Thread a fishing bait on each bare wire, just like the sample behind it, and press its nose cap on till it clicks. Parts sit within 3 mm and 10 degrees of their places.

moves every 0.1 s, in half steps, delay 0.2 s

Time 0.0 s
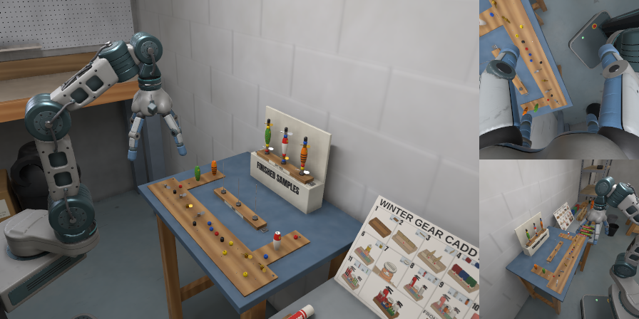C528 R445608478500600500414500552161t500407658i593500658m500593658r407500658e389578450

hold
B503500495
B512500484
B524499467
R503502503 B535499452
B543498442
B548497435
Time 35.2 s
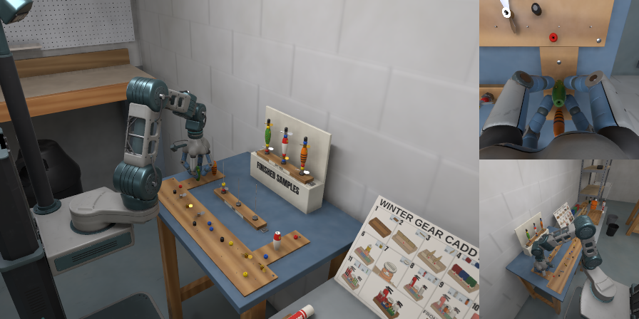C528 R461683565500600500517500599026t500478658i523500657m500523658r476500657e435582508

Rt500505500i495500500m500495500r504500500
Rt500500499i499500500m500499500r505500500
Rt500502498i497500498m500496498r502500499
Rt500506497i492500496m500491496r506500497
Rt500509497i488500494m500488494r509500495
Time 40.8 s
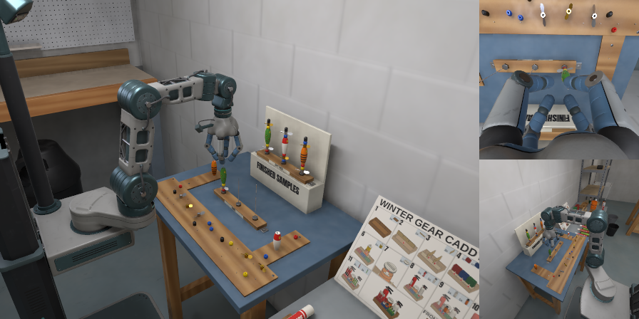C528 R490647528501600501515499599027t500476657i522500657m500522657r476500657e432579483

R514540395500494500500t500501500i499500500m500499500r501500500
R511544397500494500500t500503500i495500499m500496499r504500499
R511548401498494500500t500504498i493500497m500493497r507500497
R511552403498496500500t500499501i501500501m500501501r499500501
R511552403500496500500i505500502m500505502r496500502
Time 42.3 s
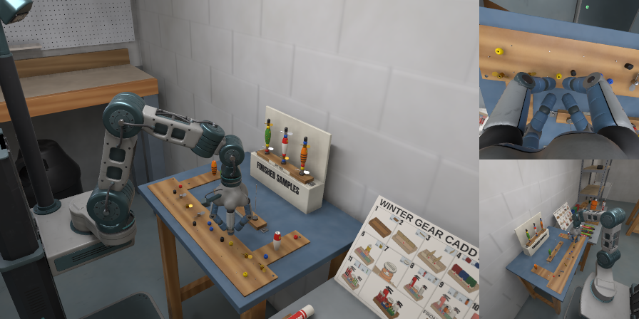C528 R498674467500600501503499600022t500479657i521500658m500520657r480500657e431581461

R500500500
R500504500
R500512500
R500528500
R498546500
R498552498
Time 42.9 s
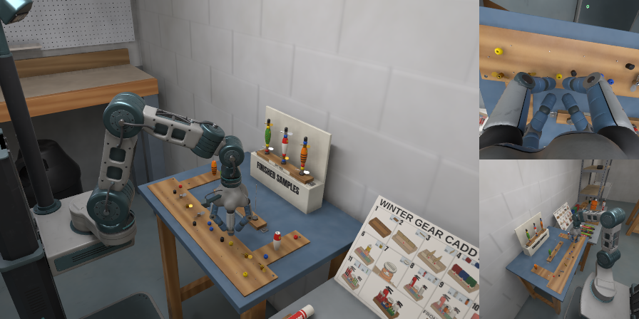C528 R498676468500600500503500600022t500479657i521500658m500520657r480500657e433581461

R500550498
R500538500
R500526502
R498514500t500505500i495500500m500496500r504500500
R500506500
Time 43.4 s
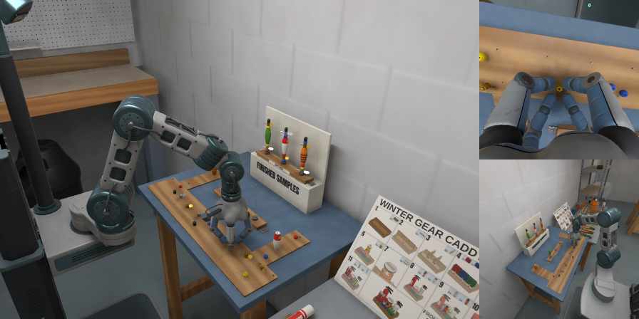C528 R498688467500600500503500600022t500479657i521500658m500520657r480500657e438583462

Rt500505500i495500500r504500500
R502506500t500505500i495500500m500496500r504500500
Rt500505500i495500500m500496500r504500500
Rt500505500i495500500m500496500r504500500
Rt500499500i495500500m500501500r499500500
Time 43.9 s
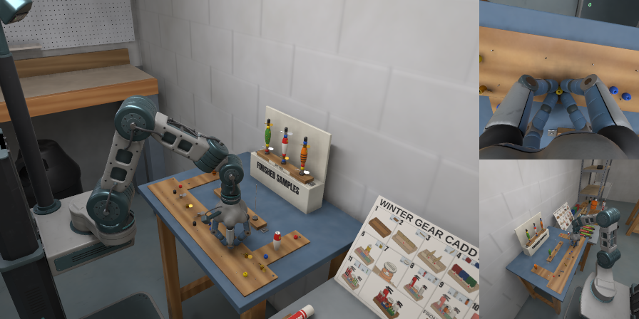C528 R498689467500600500503500600010t500486657i514500657m500516657r485500657e438583462

Rt500502498i497500498m500496498r504500498
Rt500505497i493500496m500491496r508500496
R502506502500500500500
Rm500493497
R500500500
R500494500
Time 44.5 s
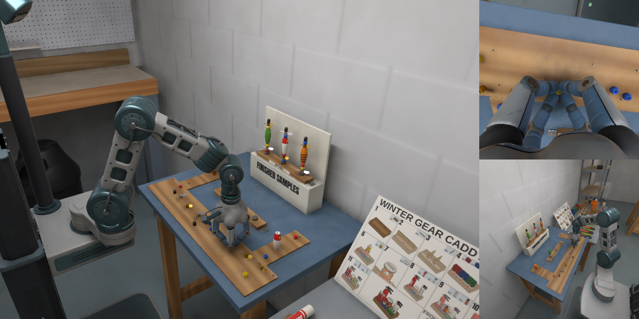C528 R498689467500600500503500600008t500487657i512500657m500514657r486500657e438583462

R500476504
R499452512
R496434528500502500500
R494422550500504500500
R493420570500506500500
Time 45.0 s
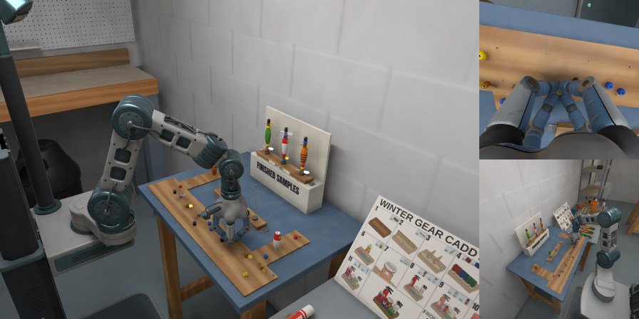C528 R497680470500600500503500600008t500487657i513500657m500514657r486500657e433581463

R490426581500506502500
R490434589500506502500
R489440595
R489444599500504502500
R489450599500506502500
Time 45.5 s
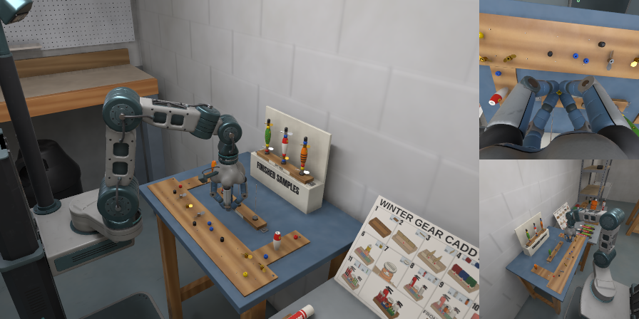C528 R495660492501600500508500600008t500487657i513500657m500514657r486500657e428579469

R489454601500506502500
R489456601500504500500
R489458603502504500500
R488462605502506500500
R489470597e525506546
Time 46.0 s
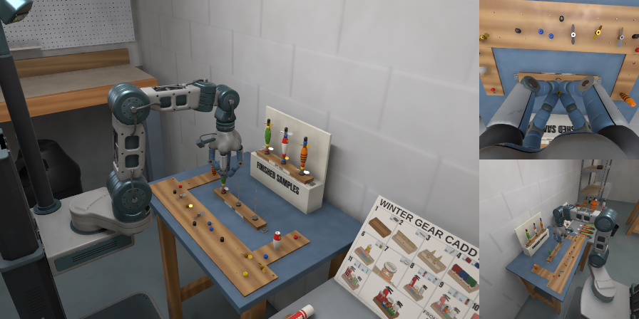C528 R492648516501600500513500599008t500488657i513500657m500514657r486500657e431579480

R490478583500504500500e523506542
R494486558
R496494532
R499500512
hold
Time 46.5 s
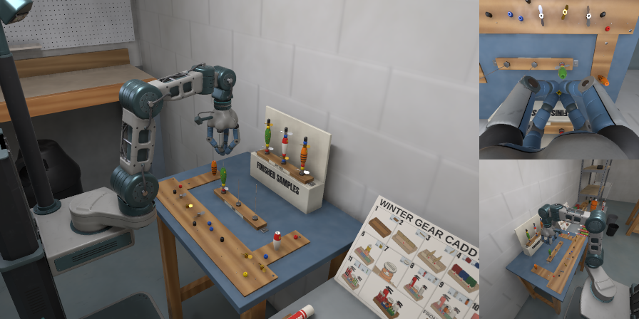C528 R489642538500600500516500599008t500488657i513500657m500514657r486500657e435580490

hold
R500520498
R498538498
R498538498
R498528500t500504498m499493496
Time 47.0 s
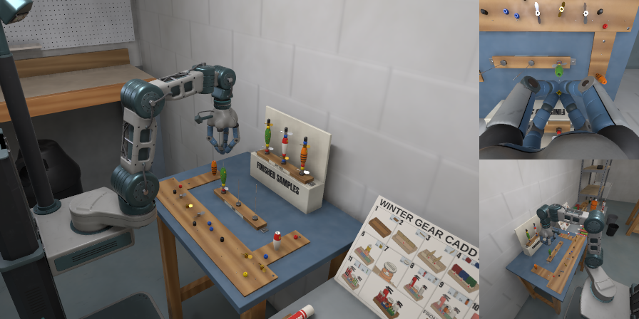C528 R489646538500600500516500599008t500488657i513500657m500514657r486500657e435580490

R500522500
R500522500
R500530500
R500538500
R500532500
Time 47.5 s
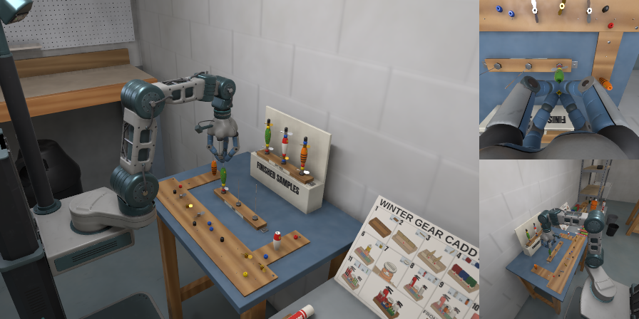C528 R489653538500600500516500599008t500487657i512500657m500514657r486500657e436580490

R500518500
hold
hold
hold
R500498500t500502499i497500498m499497498r504500498
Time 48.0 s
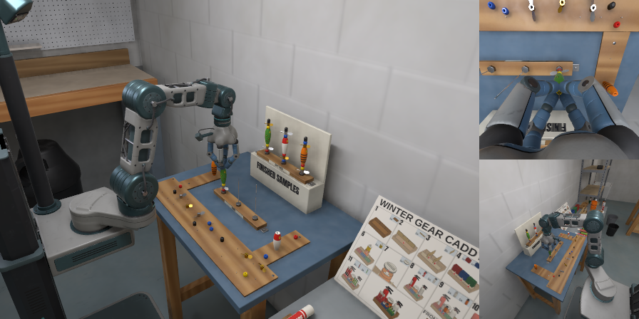C528 R489658538500600500516500599008t500487657i512500657m500514657r486500657e436580490

R500494500t500499500i501500500m500499500r501500500
R500484500t500498500i502500500m500502500r498500500
R498472498t500496500i504500500m500504500r496500500
R488466493500502502500t500493500i507500500m500506500r494500500
R475470484500504502500i506500500
R450490468500508500500m500502500
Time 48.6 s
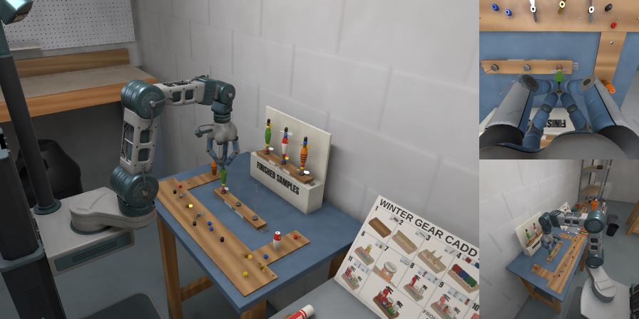C528 R488653538500600500517500599017t500483657i517500657m500518657r482500657e435580489

R427516453500512500500
R418534446500516500500
R416544446500516502500
R418548448500516502500
R425546451500514502500
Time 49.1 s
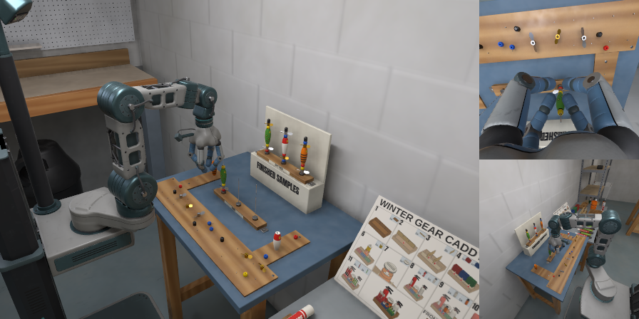C528 R467659525501600500530499596023t500479657i521500657m500521657r479500658e421578474

R445536462500510502500
R464524475500508502500
R481512489
hold
hold
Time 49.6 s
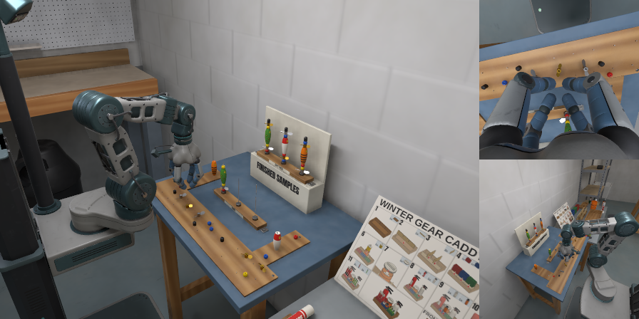C528 R456666517501600501537499593023t500479657i521500657m500521657r479500658e413580463

hold
R500508500
R500520500
R500538500
R500552500e523492516
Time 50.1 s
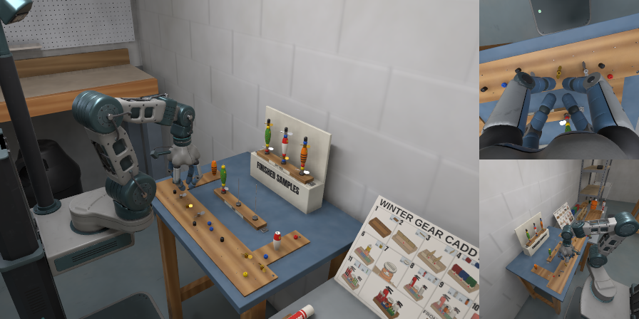C528 R456669517500600500537500593023t500479657i521500657m500521657r479500658e414580464

R500562500e531490520
R500564498e528494524
R500558500e524498524
R500548500e521502520
R500532500
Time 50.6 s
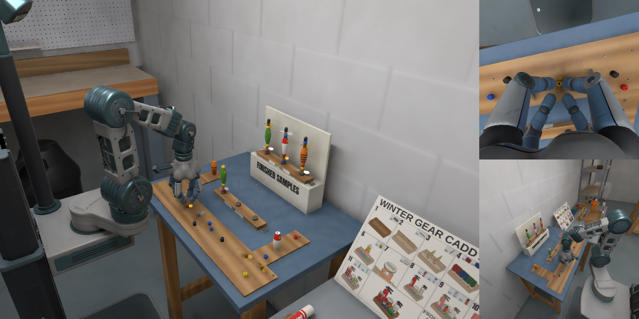C528 R456684517500600500537500593023t500479657i521500657m500521657r479500658e421578470

R500518500t500504500i496500500m500496500r505500500
R500510500
Rt500505500i496500500m500496500r505500500
R498506500t500505500i496500500m500496500r505500500
Ri496500500m500496500r505500500
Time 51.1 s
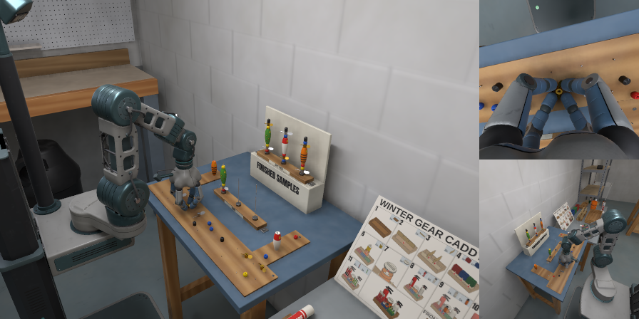C528 R457689517500600500537500593014t500484657i517500657m500517657r484500657e423578472

Rt500505500i496500500m500496500r505500500
Rt500499500i495500500m500501500r505500500
Ri495500500r505500500
Rt500502499i498500499m500498499r502500499
Rt500506498i494500496m500492497r507500496
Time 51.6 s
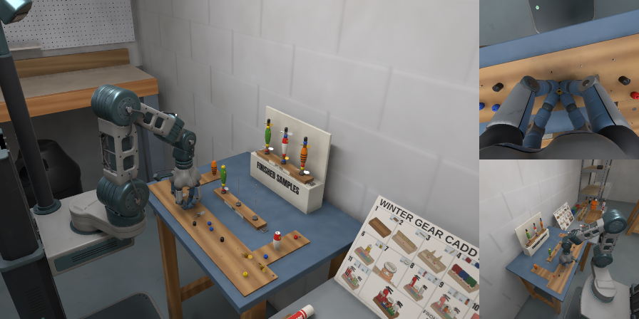C528 R457688517500600500537500593012t500485658i514500658m500516658r487500659e423578472

Rt500507497i492500495m500490496r509500495
R498506500
R498498500m500493497r508500496
R500488500t500505498i493500497
R502466502
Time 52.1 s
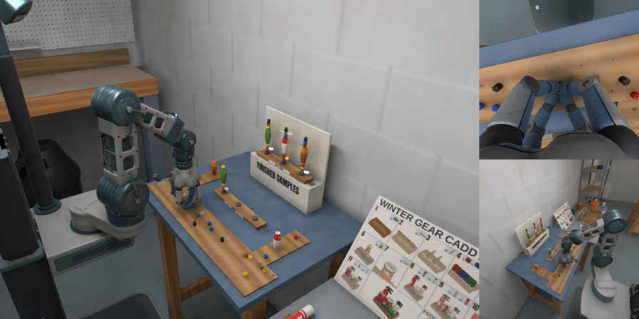C528 R456688517500600500537500593008t500487657i513500657m500514657r488500658e422578472

R508442505500496500500
R521420514500492500500
R536408523498490500500
R550408534498488500500
R559414540500488502500
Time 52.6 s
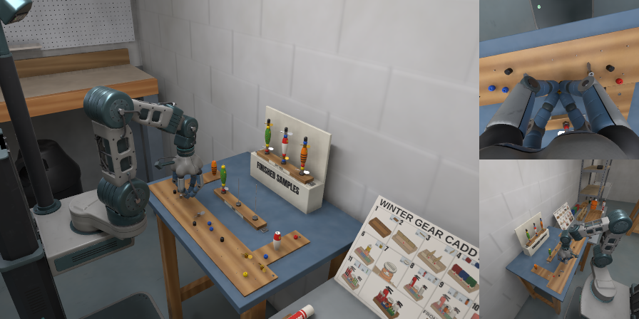C528 R461672520501600500532499595008t500487657i513500657m500514657r488500658e419578468

R567420543500488502500
R573426545498490500500
R575430548498490498500
R573436549500488498500e554512556
R561448541500490500500
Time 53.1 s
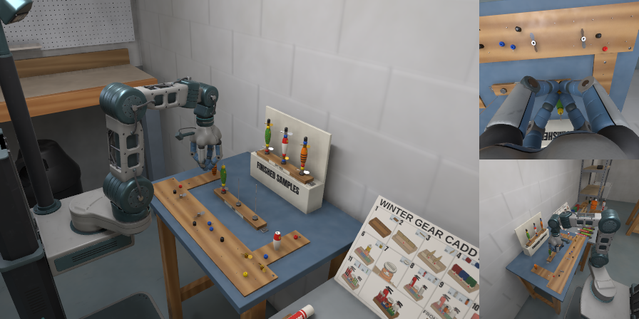C528 R478650531500600500522500597008t500487657i513500657m500514657r488500658e428579480

R548464532500494500500
R529482520500496498500
R511496509
R502500502
hold
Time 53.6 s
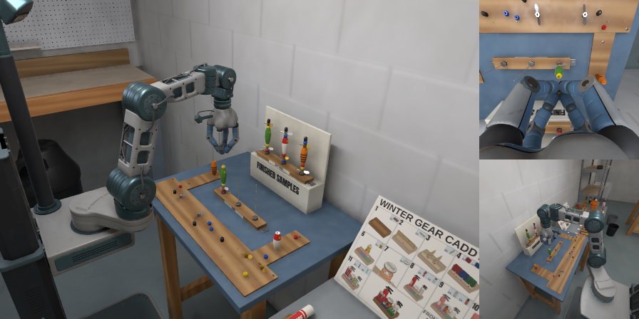C528 R489642538500600500517500599008t500487657i513500657m500514657r488500658e437581489

Rt500506497m500492496r507500497
hold
R500502500
R500520500
R500538498
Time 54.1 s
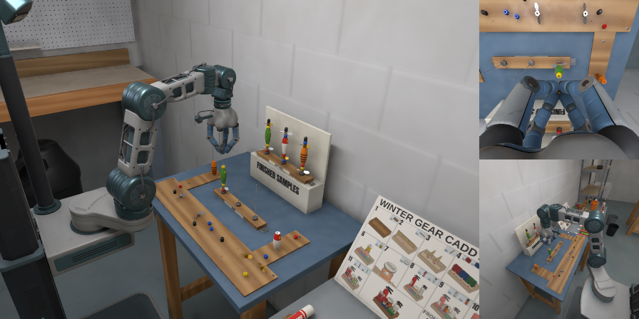C528 R489643539500600500517500599008t500487657i513500657m500514657r488500658e437581489

R500538498
R500528500
R500520500
R500518500
R500522500
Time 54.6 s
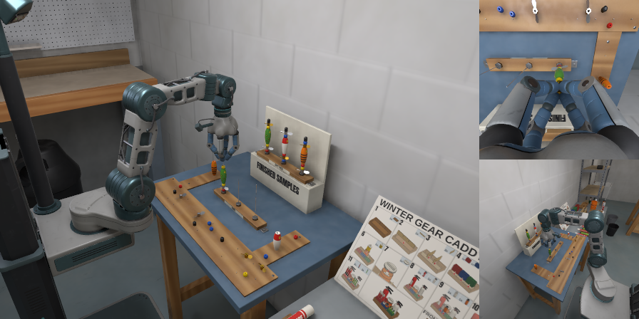C528 R489651538500600500517500599008t500487657i513500657m500514657r488500658e437581489

R500526500
R500516500
R500506500
hold
R500500500
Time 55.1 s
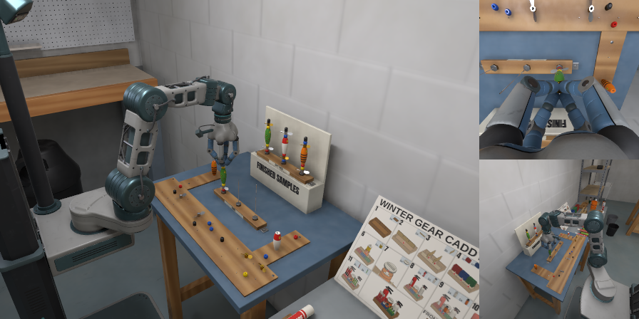C528 R489655538500600500517500599008t500487657i513500657m500514657r488500658e437582489

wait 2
R500498500t500503499i497500499m500496498r504500499
R500494500t500501500i499500500m500501500r499500500
R498484500t500498500i502500500m500502500r498500500
R492474501t500496500i504500500m500504500r496500500
R466472502500506500500t500493499i507500499m500507499r492500499
R436480503500512500500t500494500m500505500
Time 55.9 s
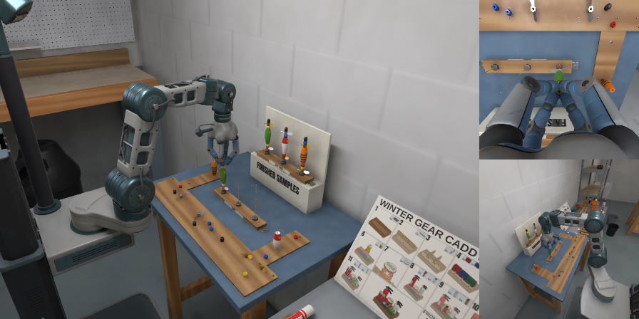C528 R489653538500600500517500599011t500486658i514500658m500516658r486500658e437581488

R410502504500516502500i504500500r496500498
R393526506498518502500r507500496
R395544509500520502500r507500497
R401552505500520502500r504500499
R406560503500520502500r502500500
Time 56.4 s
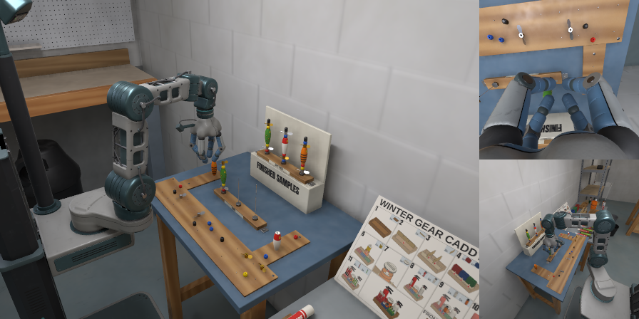C528 R468653540501600500530500595023t500479657i521500657m500521657r476500657e426578480

R409566505500520502500
R423562505502518502500
R438554502502516502500
R460536501
R480518501500504502500
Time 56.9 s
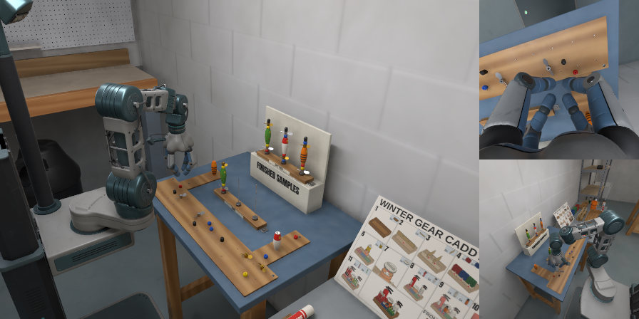C528 R445669541501600500546500589023t500479657i521500657m500521657r479500657e423578477

R492506499
R498502500
hold
hold
R500510500
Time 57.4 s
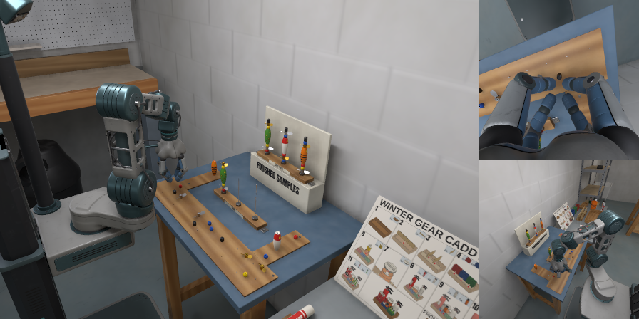C528 R441673541500600500549500587023t500479657i521500657m500521657r479500657e423578478

R500522500
R500538502
R502552500
R502554500
R500548500
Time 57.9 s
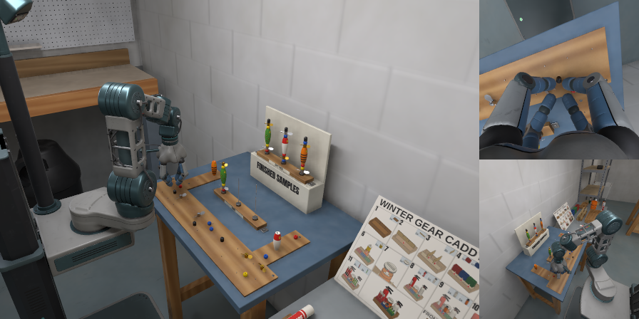C528 R441681541500600500549500587023t500479657i521500657m500521657r479500657e425578482

R498532500
R500520500t500505500i495500500m500495500r504500500
R500510500
Rt500505500i495500500m500495500r504500500
R500506498t500505500i495500500m500495500r504500500
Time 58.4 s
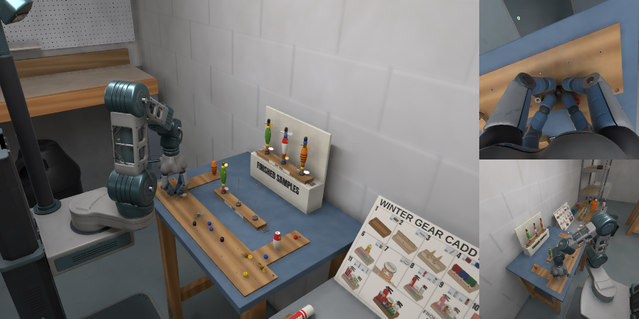C528 R441689541500600500549500587016t500483657i518500657m500518657r481500657e426579487

Rt500505500i495500500m500495500r504500500
Rt500505500i495500500m500495500r504500500
Rt500501500i499500500m500499500r501500500
Rt500504498i495500497m500494497r505500497
Rt500505496i492500495m500491495r508500495
hold
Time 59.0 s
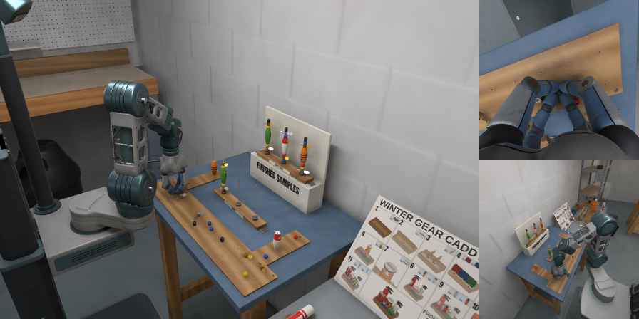C528 R441688541500600500549500587009t500487658i513500658m500515658r485500658e426579486

Rm500492496r507500497
R500504498t500505498i494500497r506500497
R500498496
R500488496
R504464498500498500500
